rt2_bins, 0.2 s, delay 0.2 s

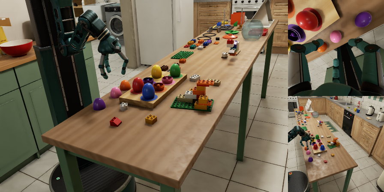R 322 66 116, 0 0 -100, -64 -77 0, 76, tips 0 -46 152, 40 23 152, -40 23 152. Base. Camera 1286 -474 487, -74 53 -41, 61 79 -8

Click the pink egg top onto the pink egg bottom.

0 129 129 119 128 128 158 123 128 128 128 128 128 128 128 128 128 128 128 128
